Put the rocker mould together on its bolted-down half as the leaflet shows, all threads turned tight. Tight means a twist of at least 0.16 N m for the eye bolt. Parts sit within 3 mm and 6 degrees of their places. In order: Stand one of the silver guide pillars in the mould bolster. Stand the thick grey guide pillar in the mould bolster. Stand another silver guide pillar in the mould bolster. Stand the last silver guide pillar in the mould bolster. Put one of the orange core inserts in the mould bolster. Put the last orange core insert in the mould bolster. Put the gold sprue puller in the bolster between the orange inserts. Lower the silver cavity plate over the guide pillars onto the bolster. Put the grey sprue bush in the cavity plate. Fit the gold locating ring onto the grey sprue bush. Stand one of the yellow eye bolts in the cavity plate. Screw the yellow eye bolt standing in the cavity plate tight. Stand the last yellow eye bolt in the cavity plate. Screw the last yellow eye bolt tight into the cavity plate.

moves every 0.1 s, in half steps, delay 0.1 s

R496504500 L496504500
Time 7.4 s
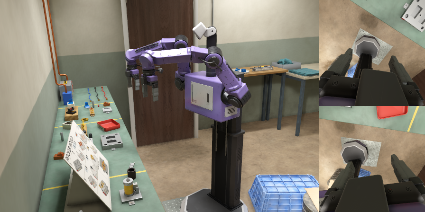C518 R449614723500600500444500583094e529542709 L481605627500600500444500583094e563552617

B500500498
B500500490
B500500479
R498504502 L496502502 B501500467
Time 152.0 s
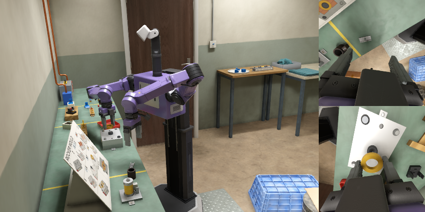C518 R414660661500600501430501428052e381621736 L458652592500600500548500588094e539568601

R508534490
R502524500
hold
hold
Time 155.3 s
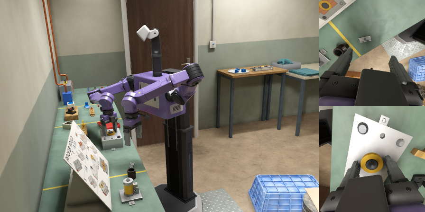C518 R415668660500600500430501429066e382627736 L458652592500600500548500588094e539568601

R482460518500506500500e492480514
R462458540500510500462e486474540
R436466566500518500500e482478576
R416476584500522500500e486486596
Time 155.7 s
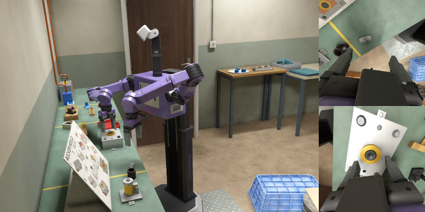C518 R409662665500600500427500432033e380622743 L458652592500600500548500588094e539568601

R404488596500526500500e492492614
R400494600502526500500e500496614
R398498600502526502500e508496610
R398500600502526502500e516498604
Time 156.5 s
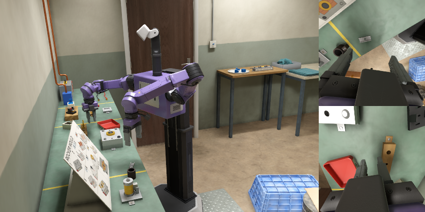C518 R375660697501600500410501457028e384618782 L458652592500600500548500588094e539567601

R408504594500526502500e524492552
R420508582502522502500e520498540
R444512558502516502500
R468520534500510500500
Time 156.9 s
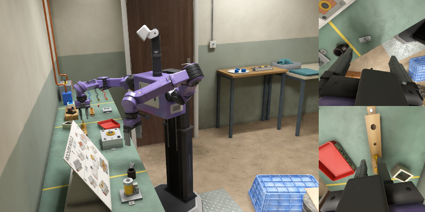C518 R362661710500600500405500468028e388616791 L458652592500600500548500588094e539568601

R488518514
R498510504500502500500
hold
hold
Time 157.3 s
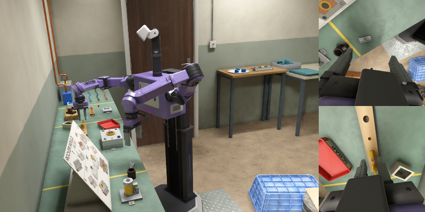C518 R359663713500600500404500471028e389616793 L458652592500600500548500588094e539568601

hold
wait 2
R502512502
R500526502500502502500
R500546502
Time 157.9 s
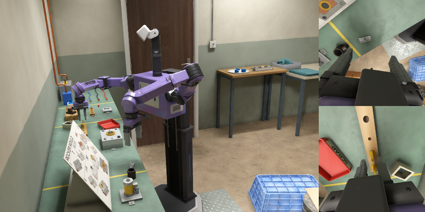C518 R359664713500600500404500471028e389616793 L458652592500600500548500588094e539568601

R500558502
R502554502
R502542502
R504524500
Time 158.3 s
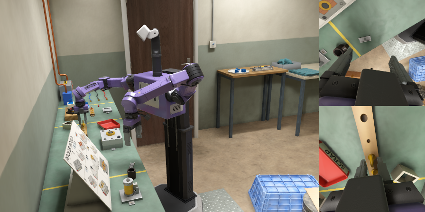C518 R358672713500600500404500472028e390618793 L458652592500600500548500588094e539568601

hold
hold
R502500502500500500472
R502500502
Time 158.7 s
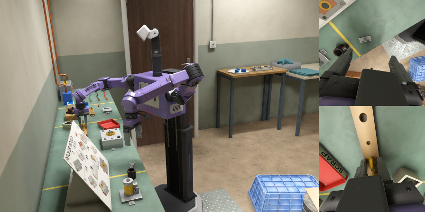C518 R358675713500600500404500472028e390618793 L458652592500600500548500588094e539568601

hold
hold
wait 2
R502486500
R502470500
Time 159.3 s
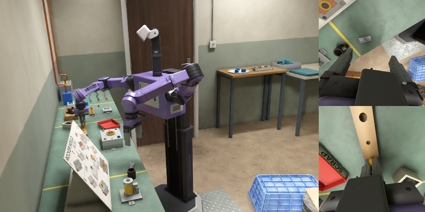C518 R358674713500600501404500472007e390618793 L458652592500600500548500588094e539568601

R504450500
R508436498
R522424480e480498468
R540418460e472502452
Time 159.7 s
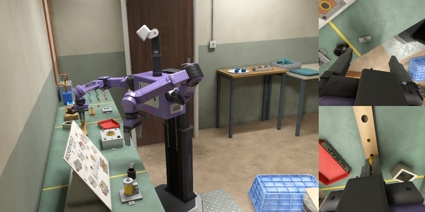C518 R359664712500600500404500472007e389616793 L458652592500600500548500588094e539568601

R562430432e462506430
R580448412500502500500e458506416
R590472400e456510398
R594486396e460510392
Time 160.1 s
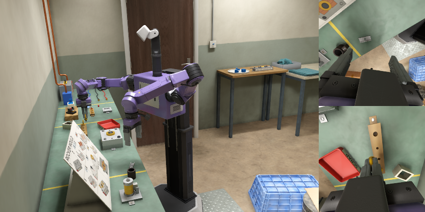C518 R369655701499600500404500473007e385616786 L458652592500600500548500588094e539568601

R596496396e466512384
R596498396
R596502396
R596502394e488504370
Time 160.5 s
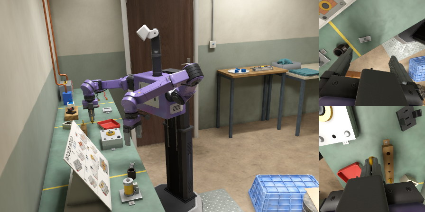C518 R384654684500600501404500473007e379616769 L457652592500600500548500588094e539568601

R598502394e496500368
R596500394e506504366
R596502394e516500366
R596502394e526500368
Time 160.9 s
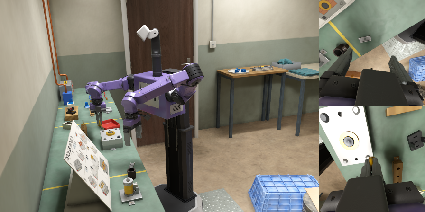C518 R402654663499600501404500473007e379615743 L458652592500600500548500588094e539568601

R594506396e534504376
R590510402e542506382
R572520424e538516410
R550530448
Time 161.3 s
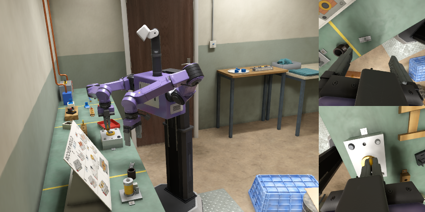C518 R416656647499600501404500473007e385614723 L458652592500600500548500588094e539568601

R526536474
R510534490
R502524500
R502512502
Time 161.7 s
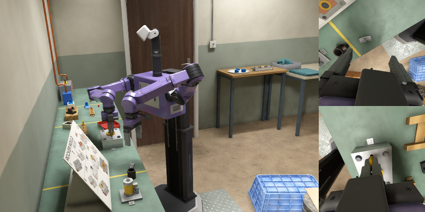C518 R420660643500600501404500473007e386617720 L458652592500600500548500588094e539568601

hold
hold
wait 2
R502502502
R502504502
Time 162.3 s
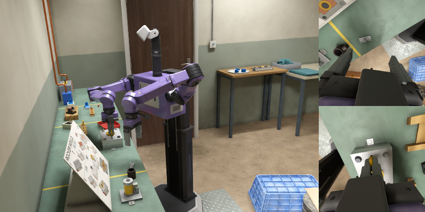C518 R419661644500600500404500473007e386618720 L458652592500600500548500588094e539568601

R502508500
R502508500
R502510502
R502510502
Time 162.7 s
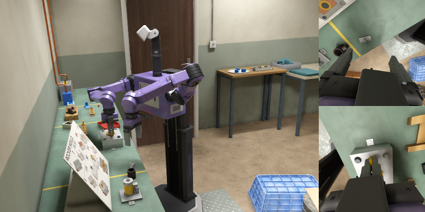C518 R419663643500600500404500473007e387619720 L458652592500600500548500588094e539568601

R502512502
R502512502
hold
R502504502
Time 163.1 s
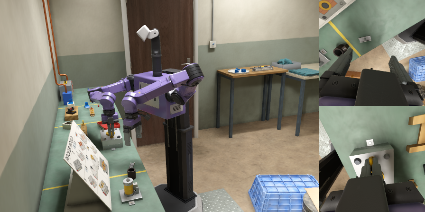C518 R419664643500600500404500473008e387620721 L458652592500600500548500588094e539568601

hold
hold
R502504502500546500500e502500496
R502504502498592500500e500484496
R502504500498630500500e498472498
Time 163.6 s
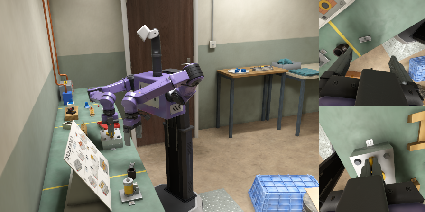C518 R419664643500600500401500485007e386619721 L458652592500600500548500588094e539568601

R502504500500640500500
R502504500500644500500e498458498
R502504500500636502529e500464498
R502504500500598502500
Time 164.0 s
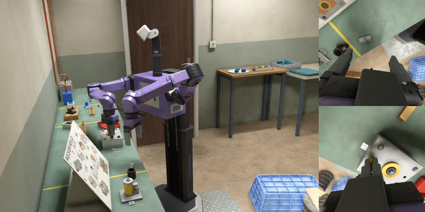C518 R420664643500600500420500560007e386612721 L458652593500600500548500588094e539568601

R502504500500554502500
R502500502498520500500
R498500502498504500500
R482500500500492500500
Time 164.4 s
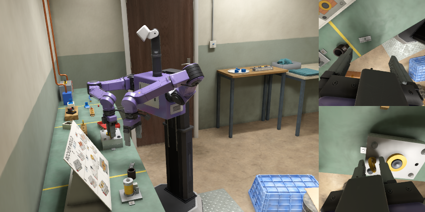C518 R419665643500600500444500583036e386608721 L458652592500600500548500588094e539568601

R466502498500484500500
R456502498500478500500
R456500502500476500500e496520508
R464500510500476500500e494524514
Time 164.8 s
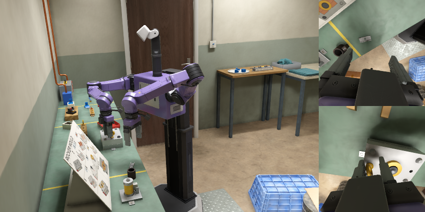C518 R414665643500600500437500578037e385609722 L458652592500600500548500588094e539568601

R474500520500476500500
R484500532500476502500
R496502538500476502500
R512502542500476500500
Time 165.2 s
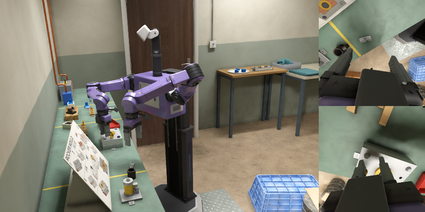C518 R409665646500600500427500568037e383611726 L458652592500600500548500588094e539568601

R524500540500476500500
R534500534500476500500e496512512
R536500524500476500500e502514496
R538502508502476500500e506514484
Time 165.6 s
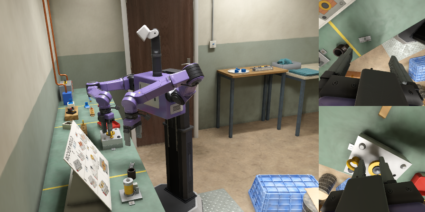C518 R413664652500600499417500556036e381612731 L458652592500600500548500588094e539568601

R536502496502476500500e510512474
R532500482500476500500e514514466
R524500470500476500500
R514500458500476500500
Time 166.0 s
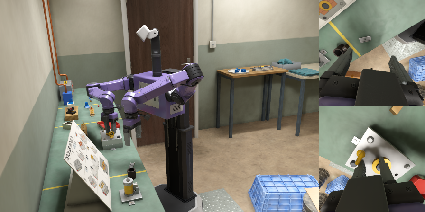C518 R418665650500600500410500544036e383614727 L457652592500600500548500588094e539567601

R502502452500476500500
R490502450500476500500
R480502450500476500500
R474500458498476500500e518522468
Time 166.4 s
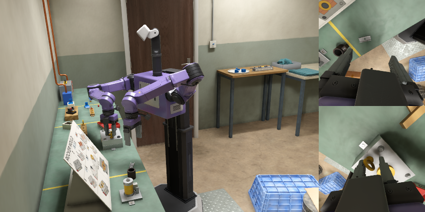C518 R418665643500600501405499532036e385614722 L458652592500600500548500588094e539567601

R470500472498476500500
R468500488498476500500
R468500502500476500500
R468500516500476502500
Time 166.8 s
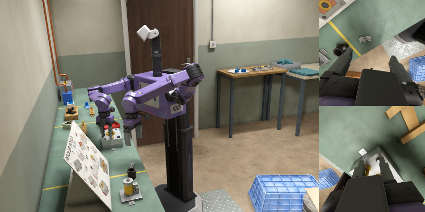C518 R413665638500600500402500518037e387617719 L458652592500600500548500588094e539568601

R474502528500476502500
R486502540500476502500e488520530
R498500544500476500500e488520532
R508500546500476500500
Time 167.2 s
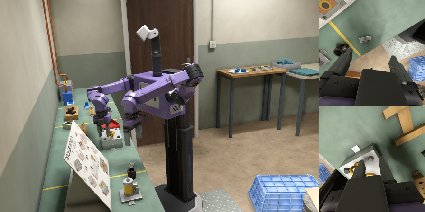C518 R409665643500600500400500503036e384619725 L458652592500600500548500588094e539568601

R516500540500476500500
R526502528500476500500
R532502516500476500500
R536502502502476500500
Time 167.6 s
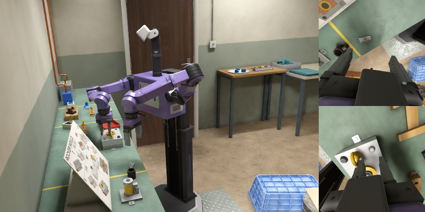C518 R411665649500600499401500489036e383619728 L457652592500600500548500588094e539568601

R538500490502476500500e516516468
R538500474500476500500e522512454
R536500462500476500500e526516450
R526500452500476500500
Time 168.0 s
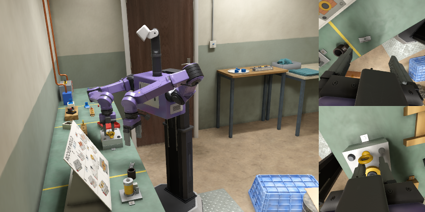C518 R417665646500600500403500475036e385620723 L457652593500600500548500588094e539568601

R518500446500476500500
R504502450500476500500
R494502458500476500500
R482500470498476500500
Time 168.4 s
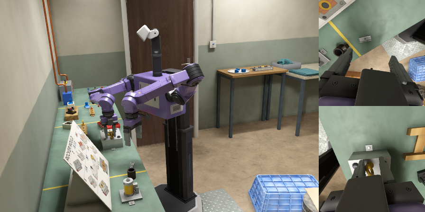C518 R418665637500600501408500461037e390621716 L458652592500600500548500588094e539568601

R474500480498478500500e514518484
R466500494498478500500e506520496
R464502508500476500500
R466500524500476502500
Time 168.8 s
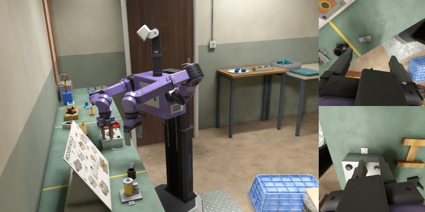C518 R413665635500600500414500449037e390623715 L458652592500600500548500588094e539568601

R472500534498476502500
R480500540498476502500
R492500542500476500500
R506500536500476500500e494516518
